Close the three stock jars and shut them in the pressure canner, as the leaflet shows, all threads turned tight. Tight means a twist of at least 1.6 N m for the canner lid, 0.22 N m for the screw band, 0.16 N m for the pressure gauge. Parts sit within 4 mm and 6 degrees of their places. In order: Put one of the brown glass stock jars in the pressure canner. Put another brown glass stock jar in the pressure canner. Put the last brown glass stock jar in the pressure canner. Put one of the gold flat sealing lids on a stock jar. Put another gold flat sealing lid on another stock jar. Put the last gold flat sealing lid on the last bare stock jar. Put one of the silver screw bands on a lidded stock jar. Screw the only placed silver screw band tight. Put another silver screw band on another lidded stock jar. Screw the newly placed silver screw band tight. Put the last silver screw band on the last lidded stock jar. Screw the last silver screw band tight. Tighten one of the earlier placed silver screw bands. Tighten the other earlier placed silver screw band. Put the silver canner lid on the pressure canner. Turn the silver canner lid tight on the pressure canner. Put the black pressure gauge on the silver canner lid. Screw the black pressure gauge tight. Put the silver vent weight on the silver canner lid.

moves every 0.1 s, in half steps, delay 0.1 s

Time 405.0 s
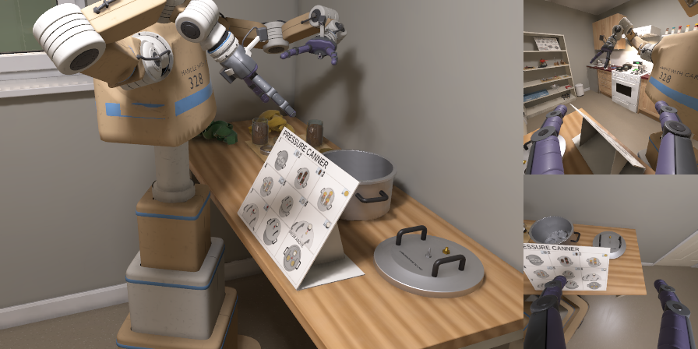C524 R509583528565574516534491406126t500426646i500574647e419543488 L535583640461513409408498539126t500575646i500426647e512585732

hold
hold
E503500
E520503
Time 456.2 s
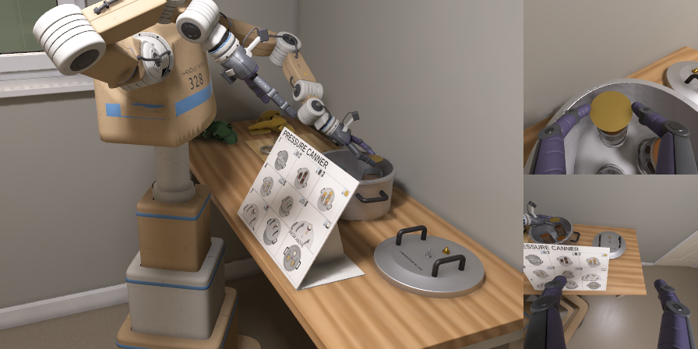C524 R509583528565574516533491406126t500426646i500574647e419543488 L587661651581558486483500402059t500538646i500463646e519591713

hold
hold
L499514502
L500532500
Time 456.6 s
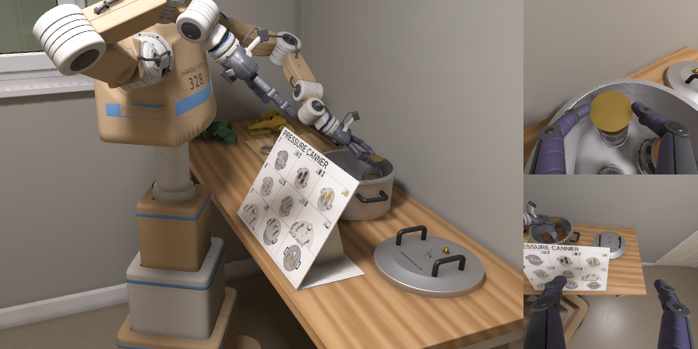C524 R509583528565574516533491406126t500426646i500574647e419543488 L587663651581558486483501402059t500538646i500463646e519592712

L500538500
L499538502
L499528502
L498516503
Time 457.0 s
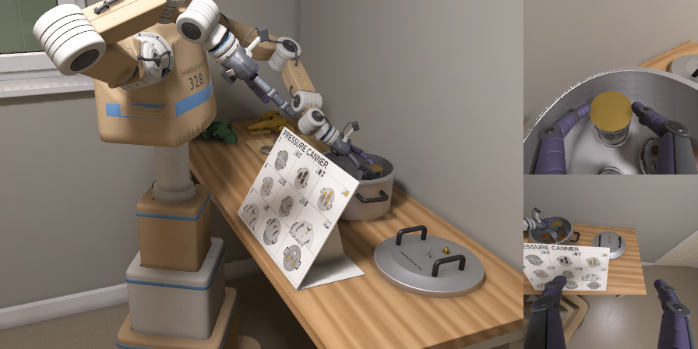C524 R509583528565574516533491406126t500426646i500574647e419543488 L588671651581558486483501401059t500538646i500463646e519596708

L496506502
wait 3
Lt500498500i500503500
Lt500499500i500501500
Lt500502500i500498500
Lt500504500i500496500
Lt500508500i500492500
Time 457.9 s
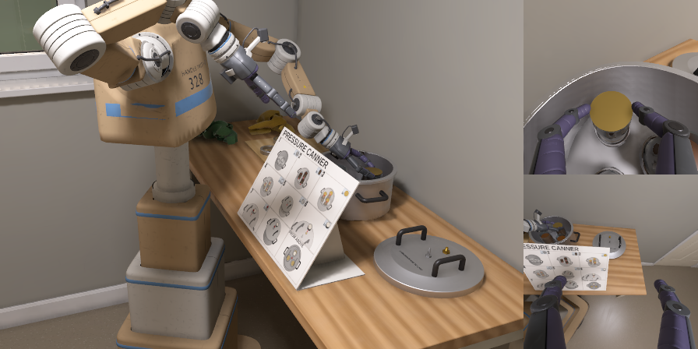C524 R509583528565574516533491406126t500426646i500574647e419543488 L588672651581558486483501402061t500540646i500462647e519596708

Lt500506500
Lt500503500
Li500498500
hold
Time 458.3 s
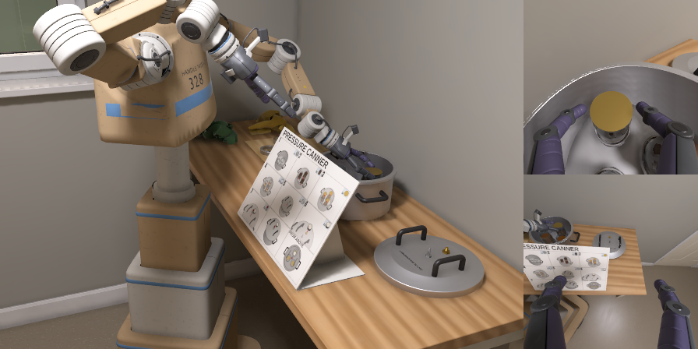C524 R509583528565574516533491406126t500426646i500574647e419543488 L588672651581558486483501402074t500546646i500455647e519596708

hold
L498484503
L498464503
L495446514500496500500
L489430529499488502500
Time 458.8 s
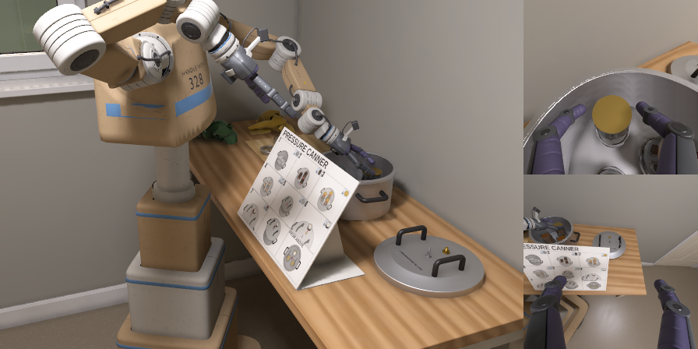C524 R509583528565574516534491406126t500426646i500574647e419543488 L587666652581558487484501401074t500546646i500455647e519593711

L480434549499480504500
L472448571500470507500
L464464590500462510500
L459480600500460510500
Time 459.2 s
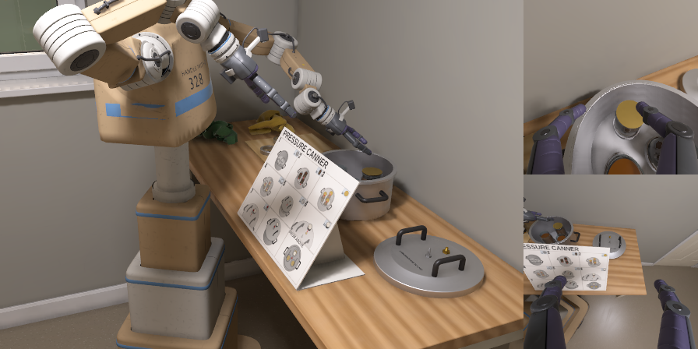C524 R509583528565574516534491406126t500426646i500574647e419543488 L582654666579562503504499400074t500546646i500455647e515594721

L462494593501464508500
L470502570501472506500
L477506550499478504500e474552489
L478506541499480504500e461574482
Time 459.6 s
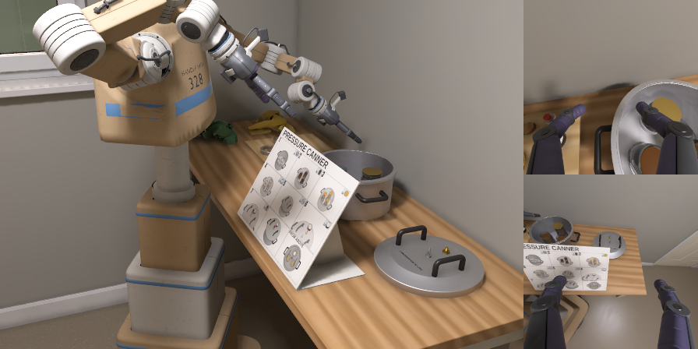C524 R509583528565574516534491406126t500426646i500574647e419543488 L575654682574565518525499403074t500546646i500455647e509604723

L474508543499480504500e436598477
L464514568499472504500e411608477
L450522592500464507500e404592486
L441528601500462507500e414560508
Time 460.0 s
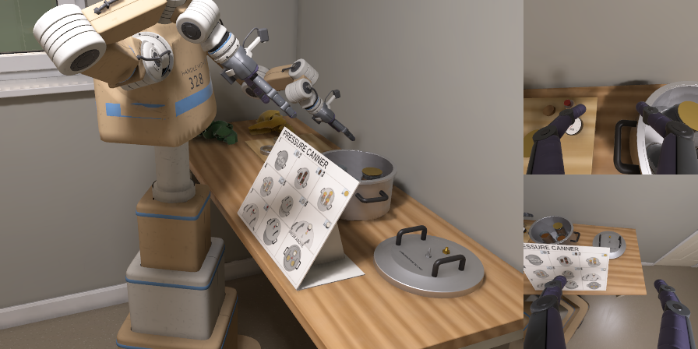C524 R509583528565574516534491406126t500426646i500574647e419543488 L568657697565569531543500410074t500546646i500455647e492625719

L442528596498464506500e430530527
L444532593497464505500e443514533
L446536587497466505500e452506530
L445540586497466505500e457500533
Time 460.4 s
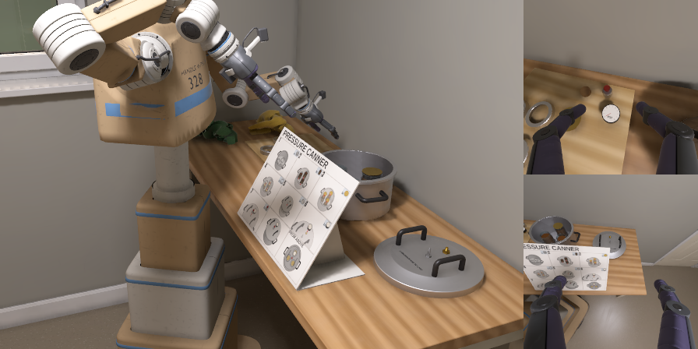C524 R509583528565574516534491406126t500426646i500574647e419543488 L556665717552573545566500424074t500546646i500455647e478630725

L444544583497468505500
L447550575495472504500
L455552564495476504500
L470548543498484503500
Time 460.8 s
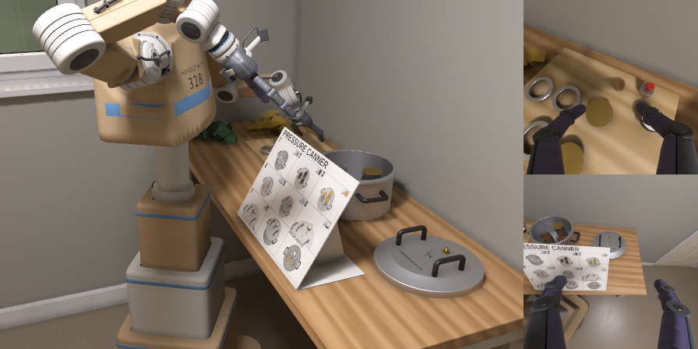C524 R508583528565574516534491406126t500426646i500574647e419543488 L545676734539576552580500440074t500546646i500455647e471626735

L483540525499490502500
L492522511
L495506504
hold
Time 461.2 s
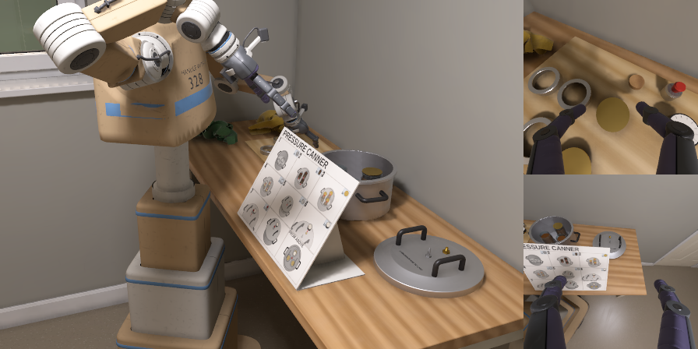C524 R509583528565574516533491406126t500426646i500574647e419543488 L543682737536576554583500444074t500546646i500455647e472622740

hold
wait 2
L500498500
L500498497
hold
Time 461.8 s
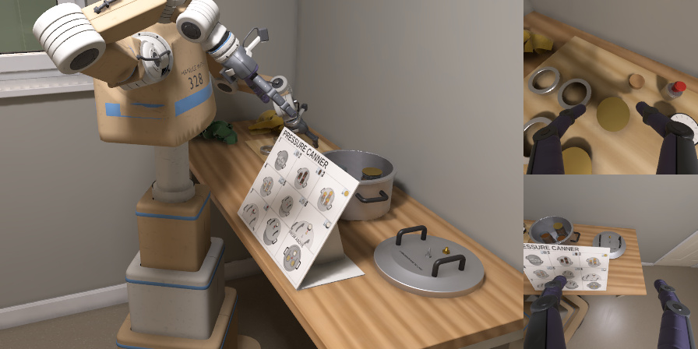C524 R509583528565574516534491406126t500426646i500574647e419543488 L543682737536577553583500444074t500546646i500455647e473622740

hold
hold
L501520498
L501540498
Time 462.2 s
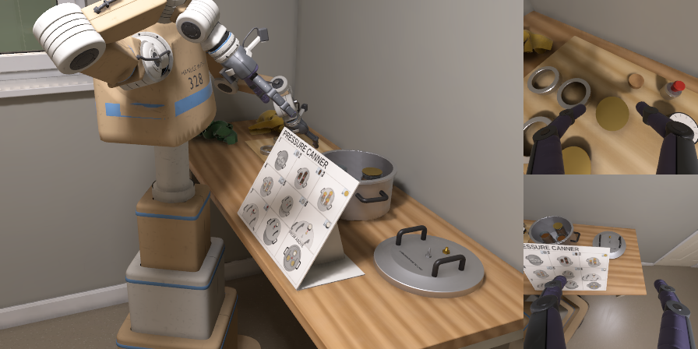C524 R508583528565574516533491406126t500426646i500574647e419543488 L543684736536576553583501444074t500546646i500455647e474621741

L500544500
L497536500
L496520502
hold
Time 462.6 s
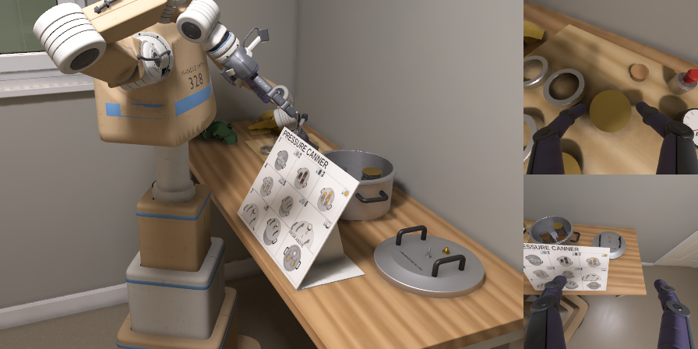C524 R509583528565574516533491406126t500426646i500574647e419543488 L543692737536576554583501444074t500546646i500455647e479617742

hold
hold
Lt500494500i500506500
L500498500t500488500i500512500
L500496500t500499500i500502500
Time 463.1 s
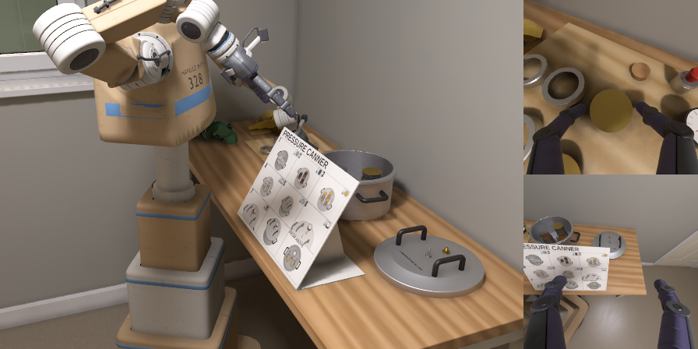C524 R509583528565574516534491406126t500426646i500574647e419543488 L543692737536576553583500444069t500543646i500457647e479616742

Lt500496499i500507499
L498498499t500497499i500506499
hold
L498494499t500495500i500506500
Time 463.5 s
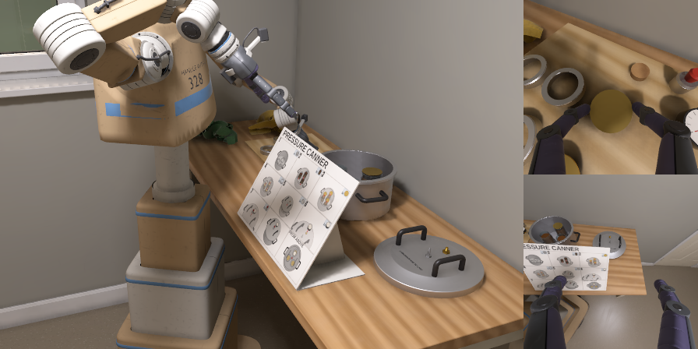C524 R509583528565574516533491406126t500426646i500574647e419543488 L544692736536577553583500444059t500539646i500463646e479617742

L498482499
L498466499
L503448492500504500500
L511436481500512500500
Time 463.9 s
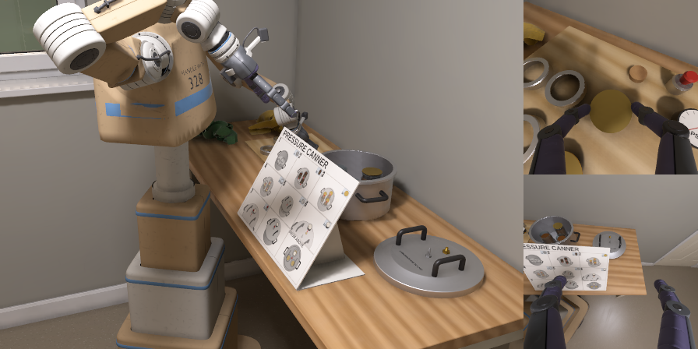C524 R509583528565574516533491406126t500426646i500574647e419543488 L544687736536577553582500443059t500538646i500463647e476619741

L523430465500522500500
L534426448500530500500
L538434436503536500500e498540444
L543440425503542500500
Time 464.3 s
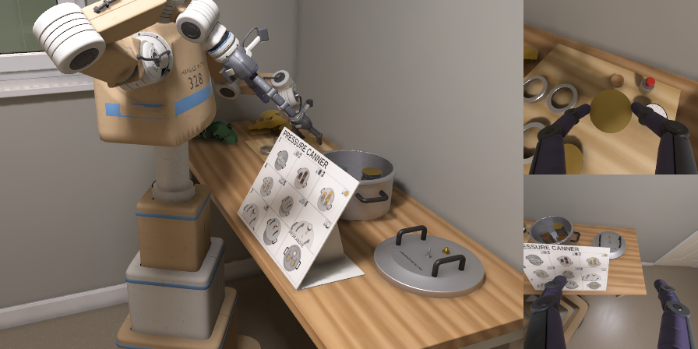C524 R509583528565574516533491406126t500426646i500574647e419543488 L550673727545577545570500429059t500538646i500463647e473629730

L543448418501548498500
L543454415500550497500e522512459
L540460416500552500500e523510460
L538464412500554500500e530504457
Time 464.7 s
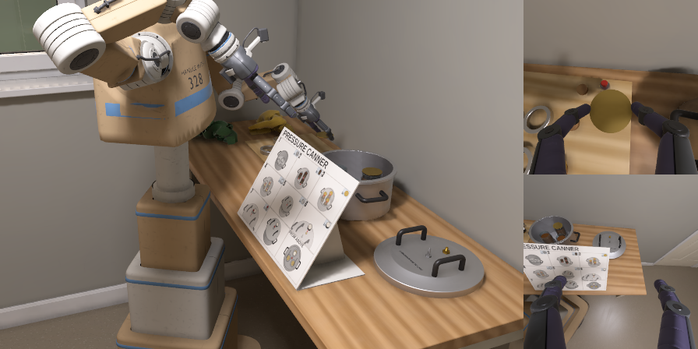C524 R509583528565574516533491406126t500426646i500574647e419543488 L560663708558577527541501409059t500538646i500463647e478633719

L536466408498556499500e540494467
L531470407498556499500e551478494
L527474406498558499500e557458530
L522478406500558500500e563432564
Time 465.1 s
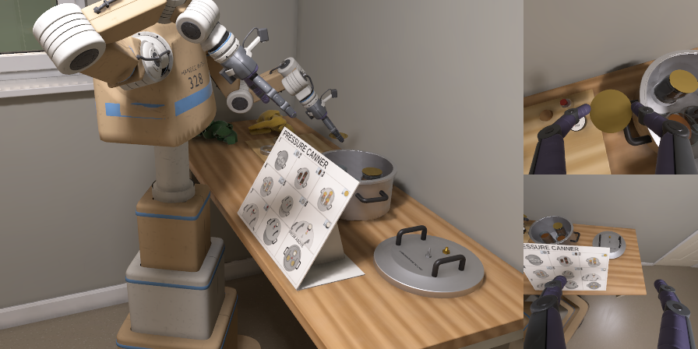C524 R509583528565574516533491406126t500426646i500574647e419543488 L568656686565576500499501400059t500538646i500463647e488628718

L517484414499554502500e566408576
L511488422497552500500e565390570
L505492427497548500500e564382555
L502494431497546500500e563376532
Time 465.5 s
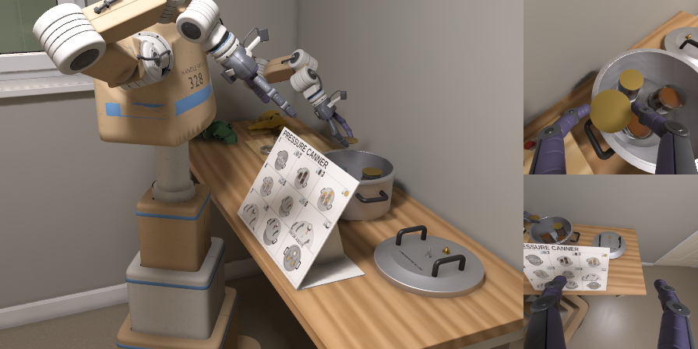C524 R509583528565574516533491406126t500426646i500574647e419543488 L571653666560576475460502408059t500538646i500463647e503606730

L500498434496546502500e560376508
L497500434498546503500e558382484
L496504436499544502500e553394459
L496506436497544500500e547408440
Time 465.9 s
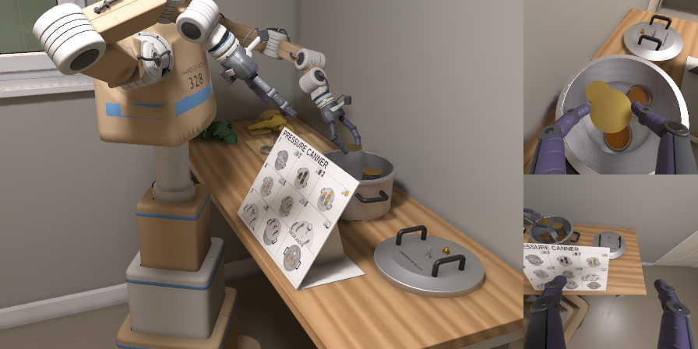C524 R509583528565574516533491406126t500426646i500574647e419543488 L571653649547577456431501427059t500538646i500463647e516581727

L493512437497544500500e540424430
L489520439500542500500e536452418
L492526455500532500500e524482431
L494526474500520500500e514498449
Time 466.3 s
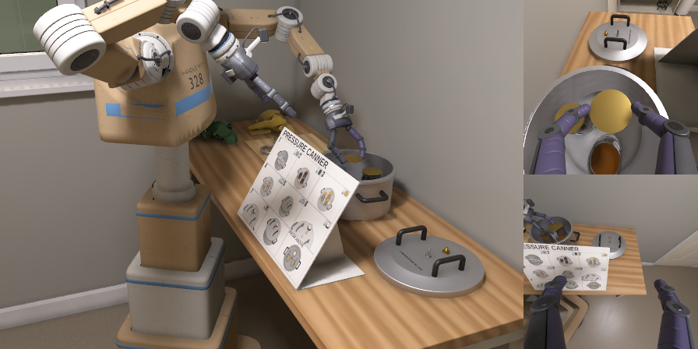C524 R509583528565574516533491406126t500426646i500574647e418544488 L569658635531577444412501453059t500538646i500463647e523570712

L495520489e506508475
L496508499498502499500e501506491
Le501506498
hold
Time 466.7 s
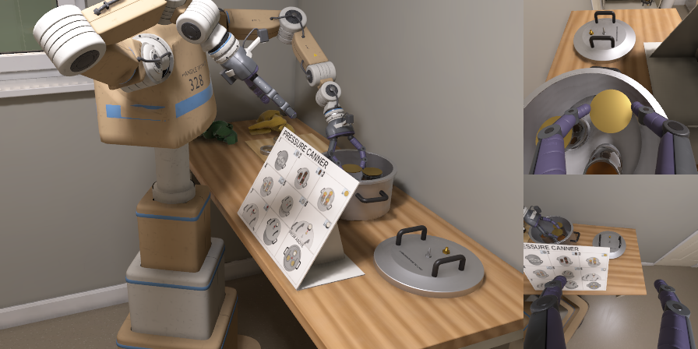C524 R509583528565574516533491406126t500426646i500574647e418543488 L569661633527577442409501458059t500538646i500463647e524570709

hold
L502510501
L504528498
L503536500e503528478
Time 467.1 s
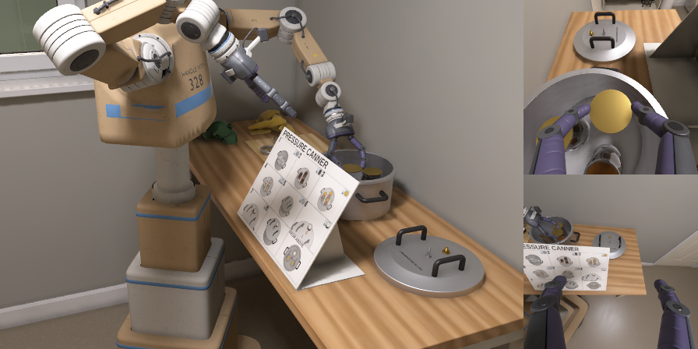C524 R509583528565574516533491406126t500426646i500574647e418544488 L569663632527577442409500458059t500538646i500463647e524573707

L500538503e503524475
L499530502
L499520502
L498510503
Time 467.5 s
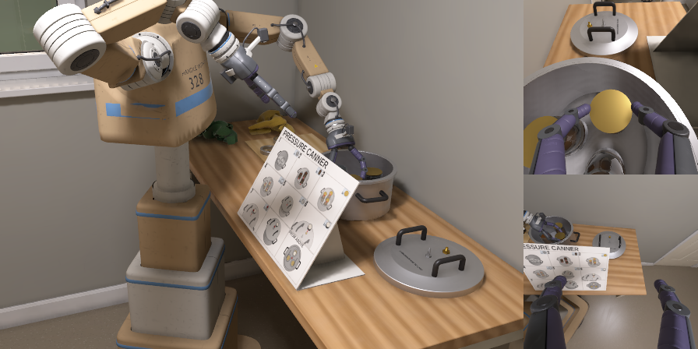C524 R509583528565574516533491406126t500426646i500574647e419543488 L570671632527577442409500458059t500538646i500463647e524578704

hold
hold
hold
hold
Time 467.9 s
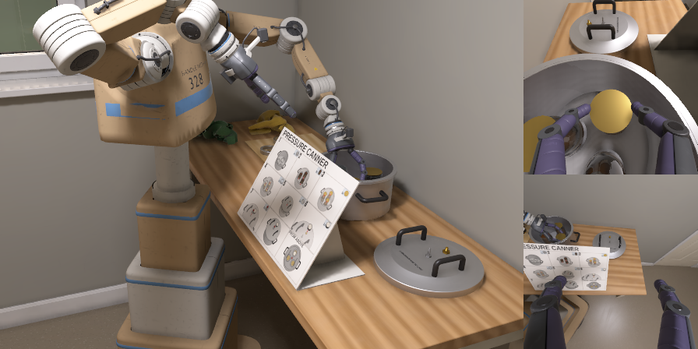C524 R509583528565574516533491406126t500426646i500574647e419543488 L570672632527576442409500458059t500538646i500463647e524578704

hold
L498498503
L497498505
hold
hold
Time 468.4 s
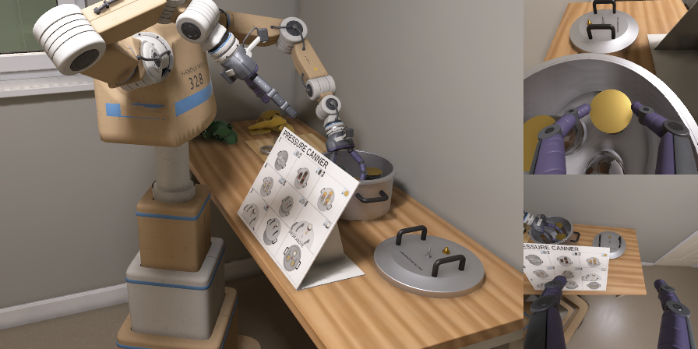C524 R509583528565574516533491406126t500426646i500574647e419543488 L569672632527577442409500458059t500538646i500463647e524578704

hold
Lt500499500i500502500
Lt500501500i500499500
Lt500503500i500497500
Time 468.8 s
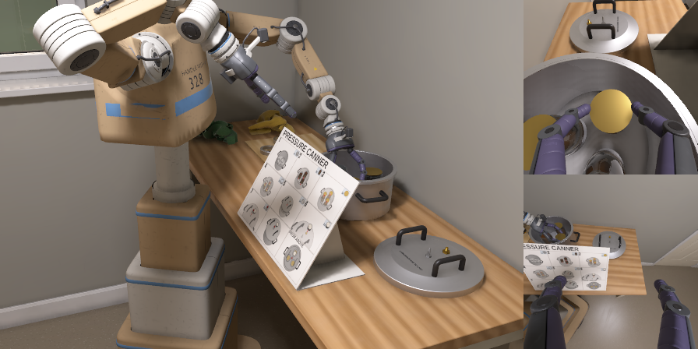C524 R509583528565574516533491406126t500426646i500574647e419543488 L569672632527577442409500458060t500539646i500463647e524578704

Lt500505500i500495500
Lt500507500i500493500
L499496502t500505500
Lt500502500
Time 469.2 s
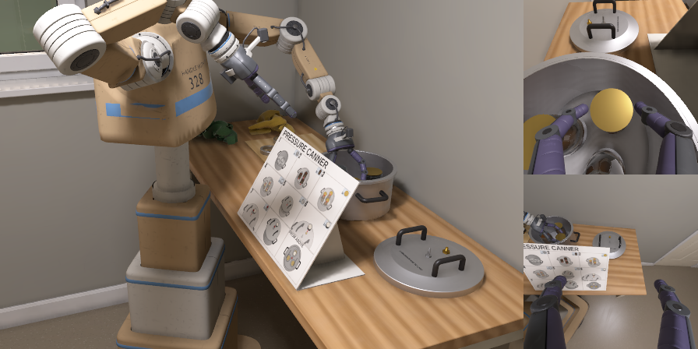C524 R509583528565574516533491406126t500426646i500574647e419543488 L570672632527577442409500458072t500546646i500457647e524578704

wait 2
L498496503
L498480503
L497458508500498500500
L496444527503494502500
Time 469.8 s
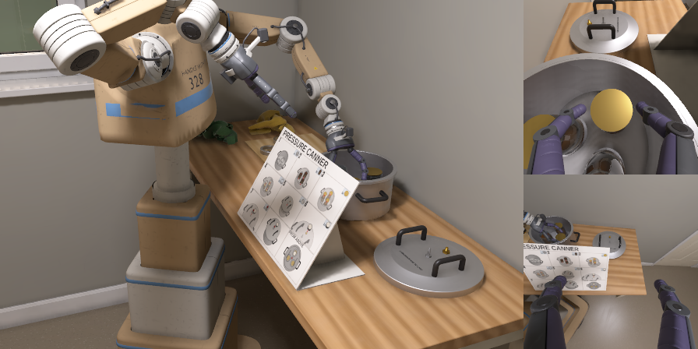C524 R509583528565574516533491406126t500426646i500574647e419543488 L570669633528577442409501458074t500546646i500455647e524575706

L494440550507488505500
L489448575510480507500
L484460596511476508500e479456561
L477474606513474509500e472476571
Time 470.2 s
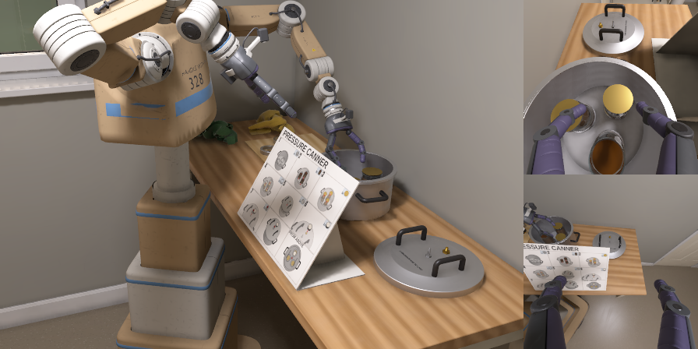C524 R509583528565574516534491406126t500426646i500574647e419543488 L568658645531581450415500447074t500546646i500455647e521563717

L470486606515472510500e468488570
L465494605514472512500e464498568
L460498606514472512500e460506567
L453504601511474512500e457510565
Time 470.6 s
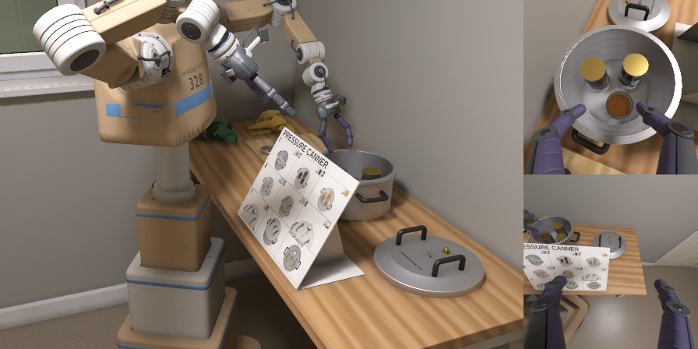C524 R509583528565574516534491406126t500426646i500574647e418544488 L562656669534587465428500431074t500546646i500455647e512562734

L447508600511474512500e456510559
L444512597511474512500e454516555
L440516595511476512500e453520550
L437520593510476514500e445520550
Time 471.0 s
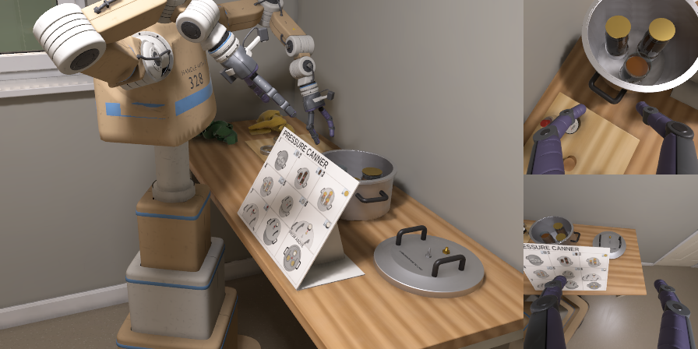C524 R509583528565574516534491406126t500426646i500574647e419543488 L551658691532592478442500418074t500546646i500455647e501565747

L436522587508476513500e444522544
L430526585508476513500e444518539
L430528583506478512500e441516539
L430534578505480513500e440522533
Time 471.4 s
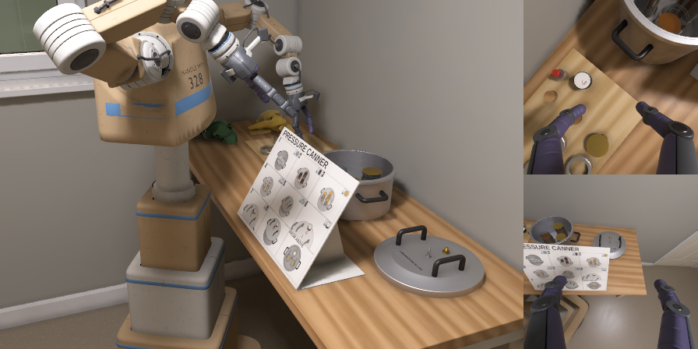C524 R509583528565574516534491406126t500426646i500574647e419543488 L536664710526596488458500409074t500546646i500455647e487570757

L429540573504480512500e443520526
L434546566505482511500e451516521
L442550557504484508500e463516511
L461550538504490505500
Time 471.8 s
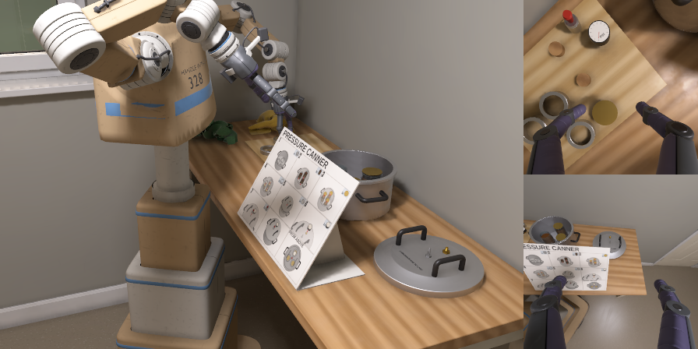C524 R508583528565574516534491406126t500426646i500574647e419543488 L522674726519598494471500404074t500546646i500455647e476574762

L476544520500494503500
L489528509
hold
hold
